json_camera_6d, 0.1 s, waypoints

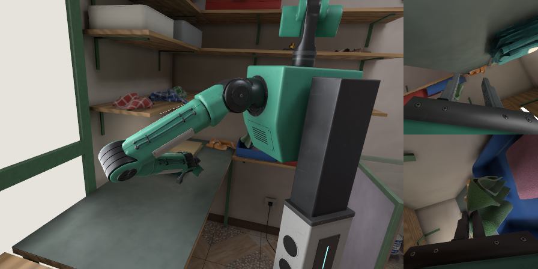R 386 -38 1628, -66 30 69, 35 94 -7, 8. L -31 170 1180, 17 23 96, -72 -64 28, 46. Base. Camera 1387, 5 -96 -28
{"right": {"position": [0.386, -0.038, 1.628], "rotation": [0.667, -0.191, 0.720, 0.346, 0.936, -0.072], "gripper": 0.008}, "left": {"position": [-0.031, 0.170, 1.180], "rotation": [-0.677, 0.734, -0.054, -0.716, -0.640, 0.278], "gripper": 0.046}, "base": [0.000, 0.000, 0.000]}

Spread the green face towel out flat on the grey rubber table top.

{"right": {"position": [0.380, -0.045, 1.611], "rotation": [0.707, -0.174, 0.685, 0.305, 0.949, -0.074], "gripper": 0.007}, "left": {"position": [-0.032, 0.170, 1.179], "rotation": [-0.680, 0.732, -0.048, -0.712, -0.643, 0.283], "gripper": 0.046}, "base": [0.000, 0.000, -0.001]}
